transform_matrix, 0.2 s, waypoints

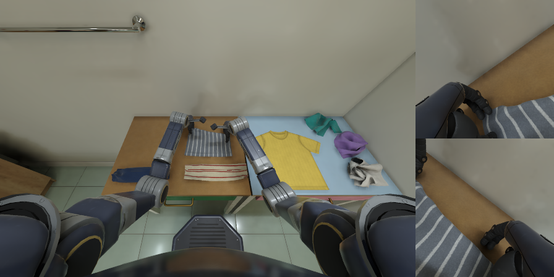R 590 -108 796, -3 3 -100, 100 0 -3, 60, tips 15 9 124, 24 84 126, 7 84 125, -10 40 66, -21 39 59. L 638 101 795, 0 -5 -100, -100 -1 0, 26, tips 15 -26 124, 24 -67 126, 6 -67 125, -10 -41 66, -21 -39 59. Base. Head 0 54. Camera 105 0 1448, 58 0 -81, 0 -100 0
right matrix: -0.001 1.000 -0.031 0.590 1.000 0.002 0.029 -0.108 0.029 -0.031 -0.999 0.796; gripper: 0.060; thumb: 0.015 0.009 0.124; index: 0.024 0.084 0.126; middle: 0.007 0.084 0.125; ring: -0.010 0.040 0.066; little: -0.021 0.039 0.059
left matrix: 0.007 -1.000 0.001 0.638 -0.999 -0.007 -0.052 0.101 0.052 0.000 -0.999 0.795; gripper: 0.026; thumb: 0.015 -0.026 0.124; index: 0.024 -0.067 0.126; middle: 0.006 -0.067 0.125; ring: -0.010 -0.041 0.066; little: -0.021 -0.039 0.059
base: 0.000 0.000 0.000
head: 0.002 0.951

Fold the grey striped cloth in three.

right matrix: -0.001 0.999 -0.039 0.590 1.000 0.003 0.031 -0.108 0.031 -0.039 -0.999 0.793; gripper: 0.063; middle: 0.007 0.090 0.126; ring: -0.010 0.040 0.065
left matrix: -0.002 -1.000 -0.001 0.637 -0.999 0.002 -0.052 0.101 0.052 0.001 -0.999 0.797; gripper: 0.020; thumb: 0.016 -0.031 0.123; index: 0.023 -0.063 0.125; middle: 0.006 -0.065 0.125; little: -0.021 -0.039 0.058
head: -0.001 0.951
